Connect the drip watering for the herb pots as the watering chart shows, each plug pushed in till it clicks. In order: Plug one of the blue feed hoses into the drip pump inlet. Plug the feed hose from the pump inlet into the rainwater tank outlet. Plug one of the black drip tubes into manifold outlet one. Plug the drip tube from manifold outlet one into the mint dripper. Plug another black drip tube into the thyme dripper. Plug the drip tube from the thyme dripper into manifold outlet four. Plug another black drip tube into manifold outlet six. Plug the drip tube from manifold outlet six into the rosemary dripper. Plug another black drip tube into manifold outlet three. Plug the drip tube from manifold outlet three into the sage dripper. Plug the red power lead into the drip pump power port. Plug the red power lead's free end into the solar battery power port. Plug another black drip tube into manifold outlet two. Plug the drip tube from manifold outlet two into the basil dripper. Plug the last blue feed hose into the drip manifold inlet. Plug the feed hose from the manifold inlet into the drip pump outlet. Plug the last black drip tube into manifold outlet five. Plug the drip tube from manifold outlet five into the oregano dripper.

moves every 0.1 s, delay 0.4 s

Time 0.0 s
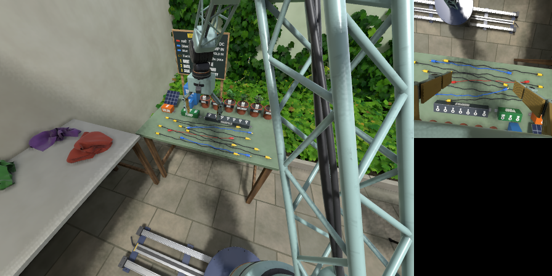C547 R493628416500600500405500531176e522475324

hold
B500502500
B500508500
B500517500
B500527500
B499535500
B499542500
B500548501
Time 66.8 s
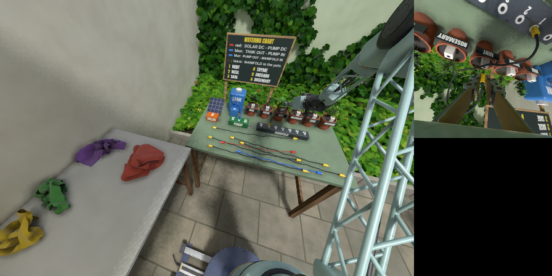C547 R654650480500559581400500499015e618510344

R499508500
R499510500499500500500
R500509500
R500509500
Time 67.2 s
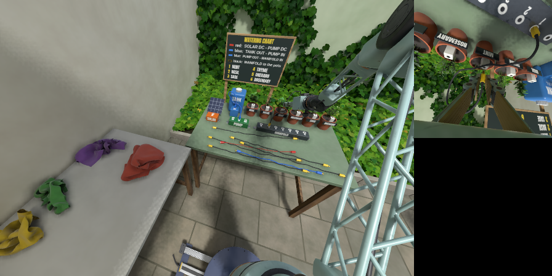C547 R654651480500559580400500500015e618511345

R500509500
R500509500
R500509500
R500509500
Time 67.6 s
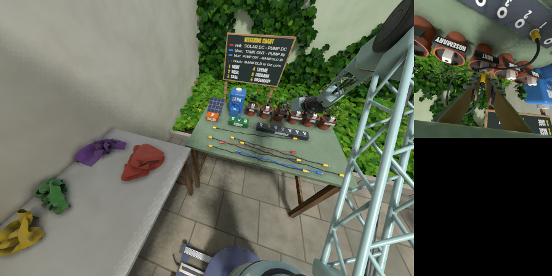C547 R654654480499560580400500499015e618513346

R500509500
R500506500
hold
hold
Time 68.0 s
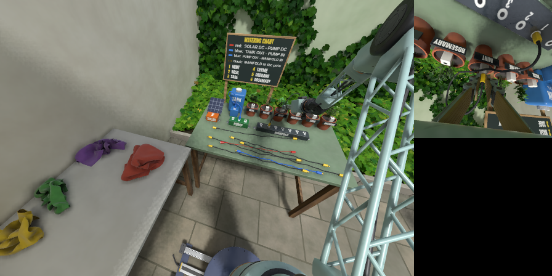C547 R654656480499559581400500499015e619514347

R500503500
R500501500499500500514
R500501500499500500511
hold
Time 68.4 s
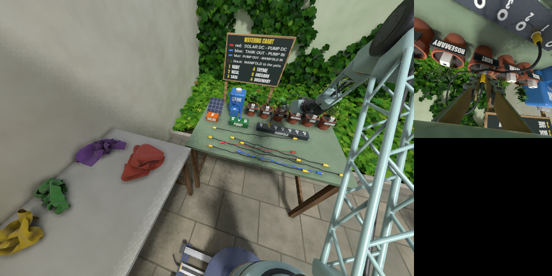C547 R654657480499559581400500499015e619515347

hold
hold
hold
hold
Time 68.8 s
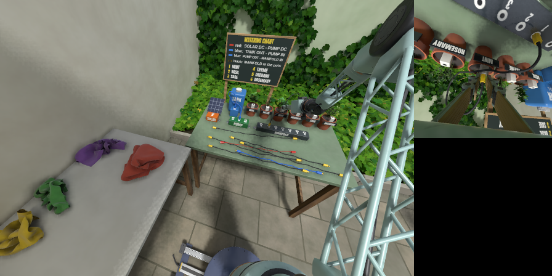C547 R654657480499560580400500499026e619515347

R500491490
R499481479499501501500
R497472467497504504500
R493473461493507508500
R488475457490509511500
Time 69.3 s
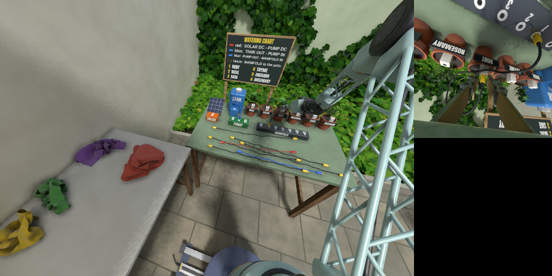C547 R654656478499560580400500500026e619513345

R486477456489509513500
R485483458489509513500
R485486460489509512500
R485489464489508511500
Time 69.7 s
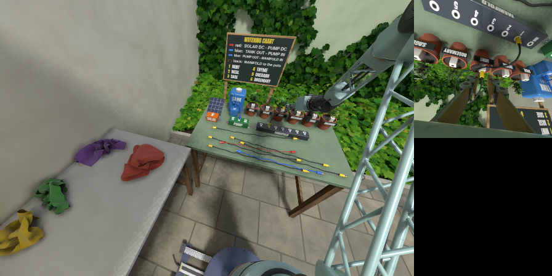C547 R651644462501565576401490510026e614496335

R485491466490508511500
R484492467490508511500
R480493469490508511500
R476496474490508512500
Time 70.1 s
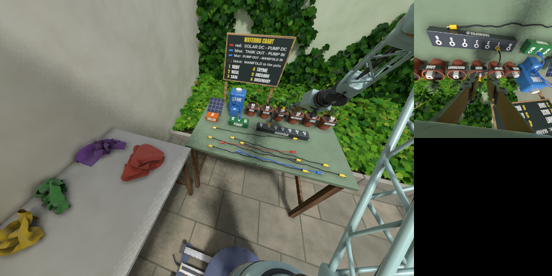C547 R645637445499575567406476526026e609483323

R471499477489508512500
R467502484489509512500
R463504490489509512500
R462508497489509512500
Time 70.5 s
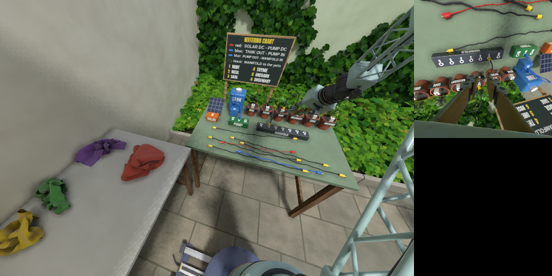C547 R639634434496581559414467540026e605477317

R461509502489510513500
R461509505490510513500
R461511507490510513500
R462510508490509513500
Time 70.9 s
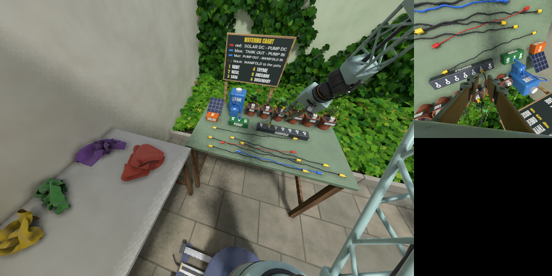C547 R622635427488588547429459558026e597473317

R463510508490509513500
R463510509490510514500
R463511510491510514500
R463511511491510513500
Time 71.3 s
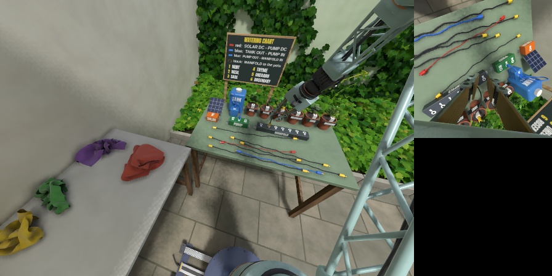C547 R606639430479591536448458574026e593477323

R462510512491510513500
R463511513492510514500
R464512514492510514500
R464512516492510514500
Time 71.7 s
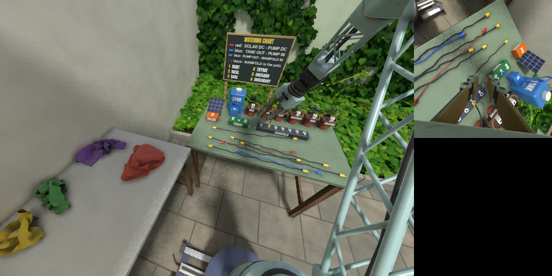C547 R592643433468591528465462586026e591482330

R462513517492510514500
R462513518492510514500
R461513519492511514500
R461515519492511514500
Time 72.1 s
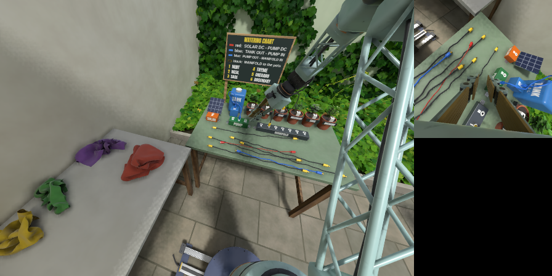C547 R574648440455587520489472595026e588492342

R459517519492511514500
R461522519492511513500
R463528517493510513500
R473528512496507510500
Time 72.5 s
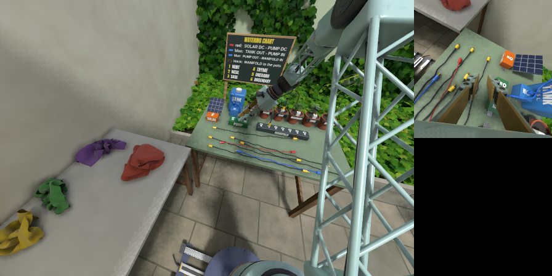C547 R557654447442580516508486599026e585504352

R486524507499504506500
R495516502
R498510501
R499506500
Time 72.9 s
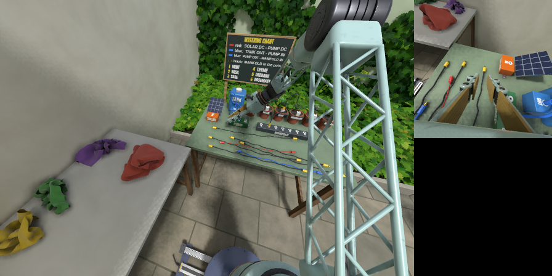C547 R543663454433573515521500598026e582514360

R500503500501501500500
R500502500
hold
R500500501
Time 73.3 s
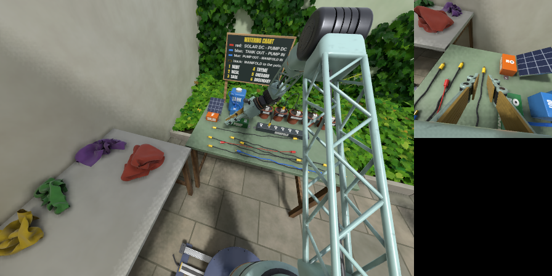C547 R540670455431571516523501597026e582522365

hold
R499500500
R492505502501500502500
R483511505501500505500
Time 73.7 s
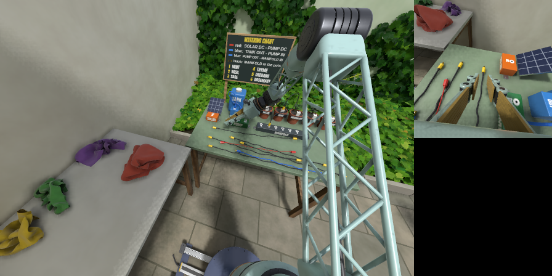C547 R540670455431570517524500597026e582522365

R473519508502500509500
R466523510503501512500
R467526509504501512500
R472525508504501511500
R482521505503501507500
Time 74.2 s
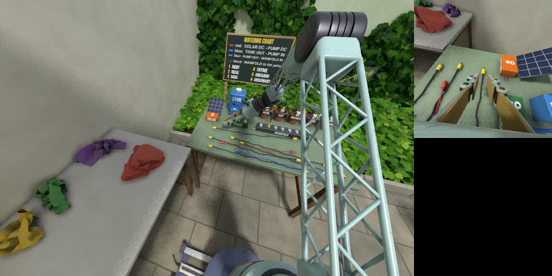C547 R536672456429568517524500597026e581525367

R490518502501501504500
R496512501501501502500
R498509501
hold
